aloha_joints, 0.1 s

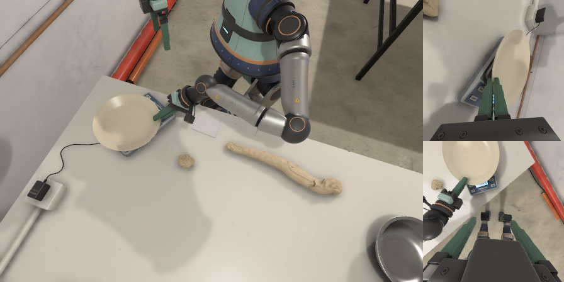R joints 122 -2 -93 68 -59 98 -109, 407 57 272, 0 0 -100, 0 -100 0, 80. L joints 60 63 -71 124 40 -57 -37, 504 196 66, 69 -23 -68, 66 -19 73, 2. Torso joints 328. Camera 569 679 835, -23 -38 -90, -90 44 4
[1.040, 1.091, -1.237, 2.170, 0.693, -0.999, -0.649, 0.03, 2.130, -0.030, -1.625, 1.186, -1.023, 1.713, -1.902, 1.00, 0.328]

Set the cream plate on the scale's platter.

[1.043, 1.090, -1.238, 2.170, 0.691, -1.006, -0.652, 0.27, 2.130, -0.030, -1.625, 1.186, -1.023, 1.713, -1.902, 1.00, 0.328]
